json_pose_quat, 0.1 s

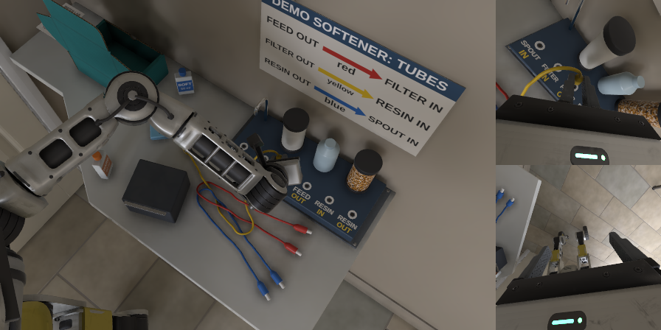R 371 -159 269, 0 0 -100, 0 -100 0, 110. L 567 363 102, 28 64 -71, 96 -13 26, 15. Base. Camera 427 -75 1005, 7 44 -90, 99 -16 0
{"right": {"position": [0.371, -0.159, 0.269], "rotation": [0.000, -1.000, 0.000, 0.000], "gripper": 0.110}, "left": {"position": [0.567, 0.363, 0.102], "rotation": [0.141, -0.666, -0.644, -0.350], "gripper": 0.015}, "base": [0.000, 0.000, 0.000]}

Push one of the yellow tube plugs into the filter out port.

{"left": {"position": [0.575, 0.359, 0.099], "rotation": [0.173, -0.746, -0.546, -0.340], "gripper": 0.000}}
